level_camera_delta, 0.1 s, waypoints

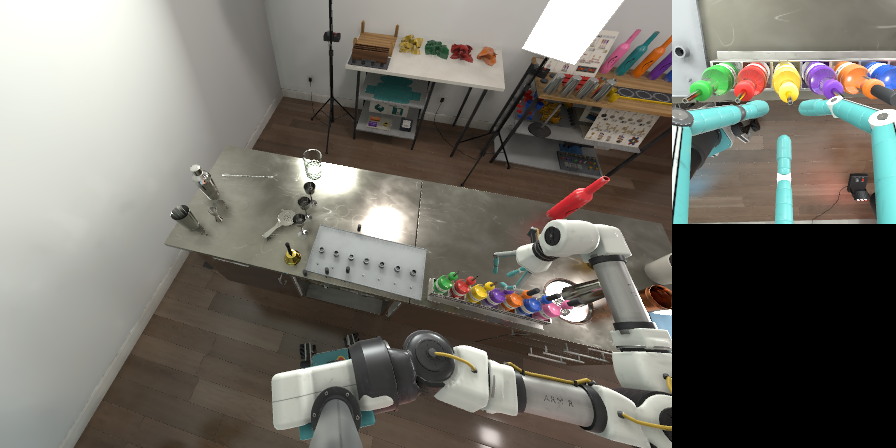R 553 841 278, 2 100 0, 70 -2 -71, 35, tips 0 -24 200, 21 12 199, -21 12 200. Base. Camera 1144, -1 87 50, 100 1 0

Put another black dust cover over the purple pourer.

R409517522500500502499t500500500i500500500m500500500 B500500500
